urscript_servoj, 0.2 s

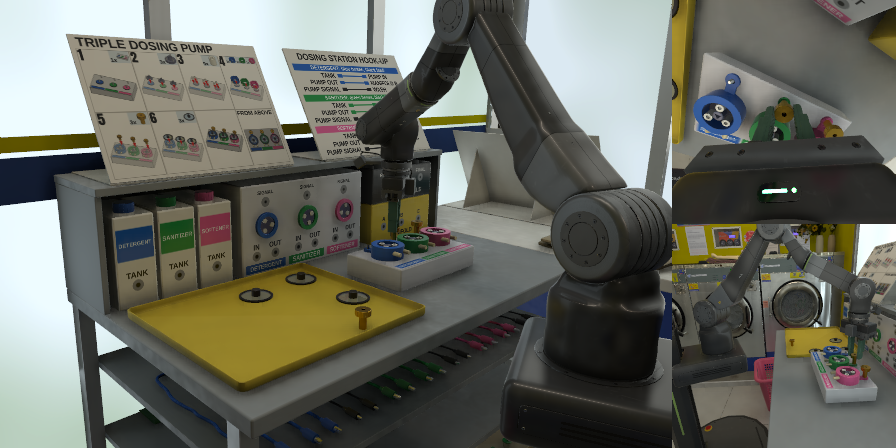R joints 37 52 66 0 62 133, 507 -413 98, 0 0 -100, 18 -98 0, 26. Torso joints 468. Base. Camera 93 826 418, 40 -88 -24, -91 -42 1
servoj([0.6399, 0.9030, 1.1506, 0.0049, 1.0839, 2.3228])
rq_move(194)
set_torso([0.468])
set_base([0.000, 0.000, 0.0000])

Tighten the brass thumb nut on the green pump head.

servoj([0.6404, 0.9049, 1.1508, 0.0035, 1.0816, 2.7950])
rq_move(221)
set_base([0.000, 0.000, -0.0001])
